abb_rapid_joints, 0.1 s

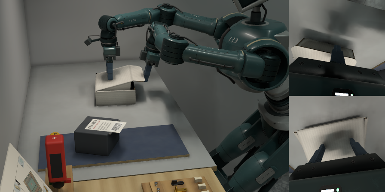R joints 104 15 -102 57 -74 89 35, 589 -108 890, 2 1 -100, 10 -100 -1, 80. L joints 101 1 -92 89 86 -89 94, 441 -77 875, 26 3 -96, -11 99 0, 0. Torso joints 244. Base. Camera 495 1671 1505, -3 -93 -38, -100 3 -1
T_ROB_R: MoveAbsJ [104.2,15.2,-102.2,57.2,-74.0,89.4,35.0], vmax, fine, tool0;
T_ROB_R: g_MoveTo 79.9;
T_ROB_L: MoveAbsJ [101.3,1.4,-92.1,89.2,86.2,-89.3,94.2], vmax, fine, tool0;
T_ROB_L: g_MoveTo 0.0;
Set_torso [243.7];
Set_base [0.0,0.0,0.0];

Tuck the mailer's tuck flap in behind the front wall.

T_ROB_R: MoveAbsJ [103.5,15.3,-102.6,57.5,-74.0,89.4,34.8], vmax, fine, tool0;
T_ROB_R: g_MoveTo 79.8;
T_ROB_L: MoveAbsJ [100.4,1.8,-91.5,84.8,87.4,-89.6,89.9], vmax, fine, tool0;
T_ROB_L: g_MoveTo 0.1;
